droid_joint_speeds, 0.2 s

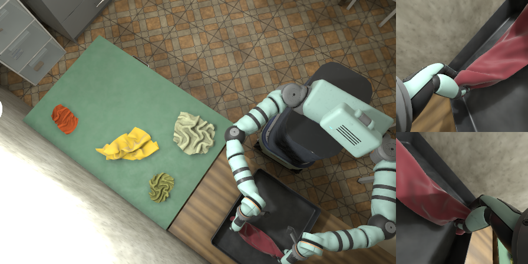R joints 106 48 -57 76 84 -95 80, 758 -124 44, 0 0 -100, 100 -2 0, 0, tips 13 33 104, 14 46 105, 3 43 105. L joints 114 48 -71 73 89 -85 78, 762 103 44, 0 0 -100, -100 2 0, 0, tips 16 -36 103, 19 -47 106, 5 -40 103. Torso joints 39. Base. Camera 755 -311 1245, -20 -15 -97, -55 83 -1

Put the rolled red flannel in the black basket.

[-0.06, -0.02, -0.01, -0.03, -0.08, 0.09, -0.04, 1.00, 0.000, 0.000, 0.000, 0.000, 0.000, 0.000, 0.000, 0.000, 0.000, -0.06, -0.03, 0.00, -0.05, -0.07, 0.07, -0.04, 1.00, 0.000, 0.000, 0.000, 0.000, 0.000, 0.000, 0.000, 0.000, 0.000, 0.000, 0.000, 0.000, 0.00]
